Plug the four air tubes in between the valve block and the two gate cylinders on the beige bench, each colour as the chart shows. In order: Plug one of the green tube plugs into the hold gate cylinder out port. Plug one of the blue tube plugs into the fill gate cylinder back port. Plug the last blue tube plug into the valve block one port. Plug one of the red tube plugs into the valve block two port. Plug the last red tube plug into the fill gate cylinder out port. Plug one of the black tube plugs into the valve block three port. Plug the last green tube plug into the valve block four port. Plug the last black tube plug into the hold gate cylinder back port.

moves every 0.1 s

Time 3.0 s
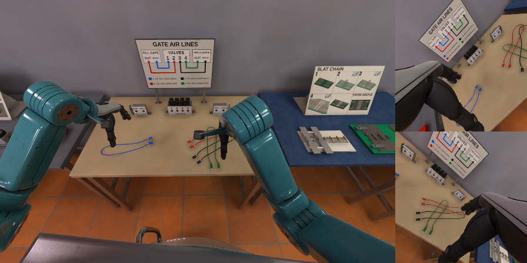C550 R520599327500600500509500600096t515488623i521606624m504606625e559601269 L436599338500600500491500400096t515512623i521394624m504394625e396592266 E505550

hold
R500501500 L500502500
R500505500e497506498 L500505500e499504500
R500511500e495513498 L500510500e498509501
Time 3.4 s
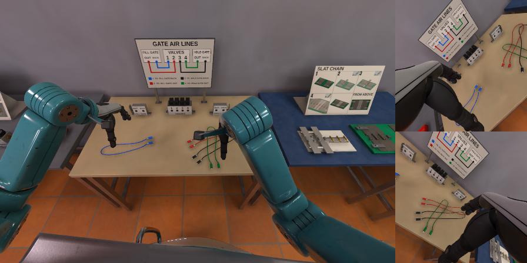C550 R520600327500600500509500600096t515488623i521606624m504606625e558601268 L436600337500600500491500400096t515512623i521394624m504394625e396591266 E505550

R500515500e494518498 L500515500e498514501
R500519500e495521498 L500519500e499518501
R500523500e495524497 L500523500e499521499
R500527500e495526494 L500527500e498522498
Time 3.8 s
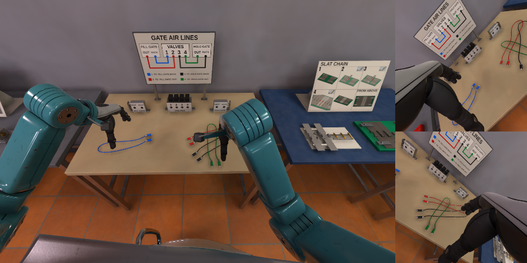C550 R520600326500600500509500600096t515488623i521606624m504606625e556601266 L436600336500600500491500400096t515512623i521394624m504394625e395590265 E505550

R500526500e494525494 L500526501e498522498
R500523500e494524497 L500523500e499521500
R500521501e494523499 L500521500e499521501
R500521500e494523498 L500521500e499521501
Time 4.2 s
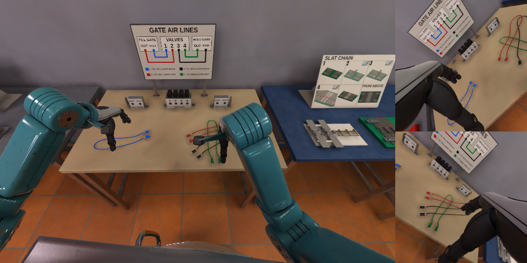C550 R520601325500600500509500600096t515488623i521606624m504606625e554603263 L436601335500600500491500400096t515512623i521394624m504394625e394590263 E505550

R500520500e494522499 L500520500e499520502
R500521500e494523499 L500521500e498520502
R500522500e493524498 L500522500e498521502
R500523500e493524498 L500523500e499522501
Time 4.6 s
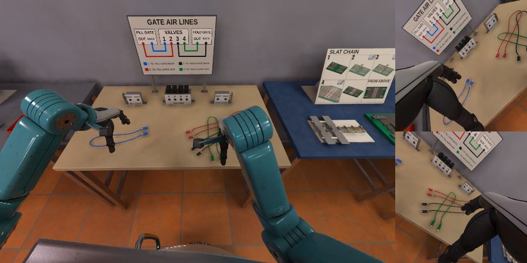C550 R520601323500600500509500600096t515488623i521606624m504606625e551603260 L436601333500600500491500400096t515512623i521394624m504394625e393590262 E505550

R500523500e493524498 L500523500e499522501
R500523500e493524498 L500522500e499522502
R500522500e493523499 L500522500e499522502
R500522500499500500500e494523500 L500522500e498521502
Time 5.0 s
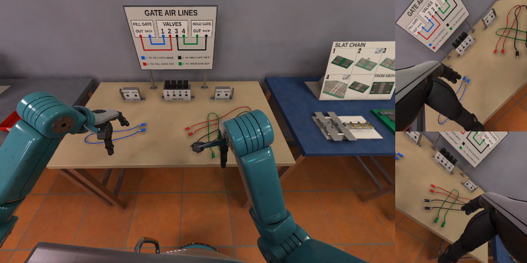C550 R520601321500600500509500600096t515488623i521606624m504606625e548604257 L435601331500600500491500400096t515512623i521394624m504394625e392590260 E505550

R500523501e496523501 L500522500e498521502
R500526502499500500500e499523501 L500522500e498521502
R500527502499500500500e500523501 L500522500e498521502
R500527501498500500500e500523501 L500521500e498521502
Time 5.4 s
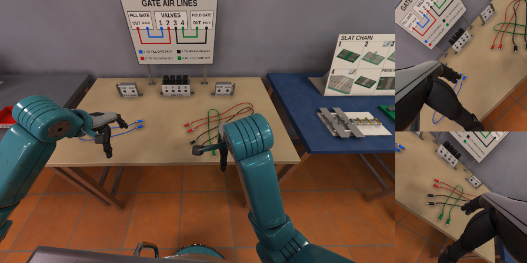C550 R520603319500600498509502600096t515488623i521606624m504606625e547605255 L435601329500600500491500400096t515512623i521394624m504394625e391589258 E505550

R500526501498500500500e500523502 L500521500e498521502
R500526502498500500500e500523502 L500521500e498520503
R500526502e500523502 L500519500e498520503
R500522502499500500500e499522504 L500516500e497519505
